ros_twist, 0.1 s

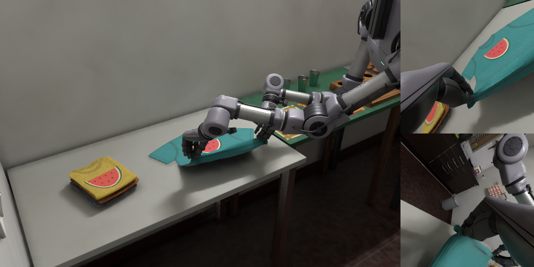R 439 10 925, 39 30 -87, -30 94 19, 0, tips 12 42 125, 21 51 126, 5 52 126, -11 47 122, -28 48 110. L 691 150 924, 17 6 -98, -58 81 -5, 0, tips 14 -41 125, 21 -56 127, 5 -52 127, -11 -47 122, -28 -49 109. Base. Camera 539 1263 1703, 10 -85 -52, -99 -11 -2

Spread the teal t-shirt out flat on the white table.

right_twist: {linear: {x: 0.001, y: 0.002, z: 0.090}, angular: {x: 0.00, y: 0.00, z: 0.00}}
right_gripper: {position: 0.000}
right_thumb: {thumb_x: 0.000, thumb_y: 0.000, thumb_z: 0.000}
right_index: {index_x: 0.000, index_y: 0.000, index_z: 0.000}
right_middle: {middle_x: 0.000, middle_y: 0.000, middle_z: 0.000}
right_ring: {ring_x: 0.000, ring_y: 0.000, ring_z: 0.000}
right_little: {little_x: 0.000, little_y: 0.000, little_z: 0.000}
left_twist: {linear: {x: 0.002, y: 0.000, z: 0.101}, angular: {x: 0.00, y: 0.00, z: 0.00}}
left_gripper: {position: 0.000}
left_thumb: {thumb_x: 0.000, thumb_y: 0.000, thumb_z: 0.000}
left_index: {index_x: 0.000, index_y: 0.000, index_z: 0.000}
left_middle: {middle_x: 0.000, middle_y: 0.000, middle_z: 0.000}
left_ring: {ring_x: 0.000, ring_y: 0.000, ring_z: 0.000}
left_little: {little_x: 0.000, little_y: 0.000, little_z: 0.000}
cmd_vel: {linear: {x: 0.000, y: 0.000}, angular: {z: 0.00}}
